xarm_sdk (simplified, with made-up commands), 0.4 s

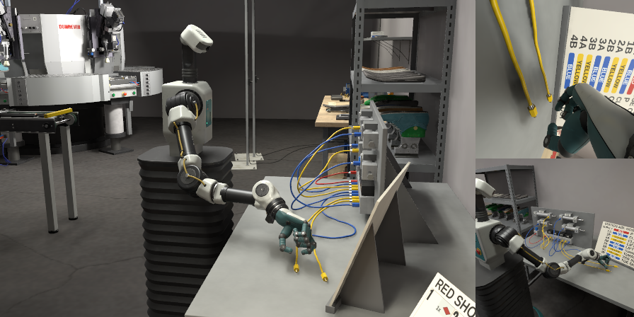R 512 -670 52, 5 -79 -61, 99 11 -6, 13, tips 17 27 106, 18 67 108, 6 44 74, -10 40 66, -21 39 59. Base. Camera 635 -2028 651, -21 95 -22, 98 21 -1
arm.set_servo_cartesian([512.2, -670.0, 52.0, -174.3, 51.9, 100.9])
arm.set_gripper_position(116)
arm.move_thumb(17.4, 27.2, 106.3)
arm.move_index(17.7, 66.8, 107.8)
arm.move_middle(6.0, 43.7, 74.4)
arm.move_ring(-10.0, 40.0, 66.1)
arm.move_little(-21.4, 38.8, 59.5)
base.move(0.0, 0.0, 0.0)

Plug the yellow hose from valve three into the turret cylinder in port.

arm.set_servo_cartesian([512.4, -671.6, 31.8, -174.3, 51.8, 101.4])
arm.set_gripper_position(118)
arm.move_thumb(17.8, 26.9, 106.5)
arm.move_index(17.3, 67.4, 107.7)
arm.move_middle(6.0, 43.8, 74.5)
arm.move_ring(-10.1, 40.3, 66.0)
arm.move_little(-20.7, 38.7, 59.1)
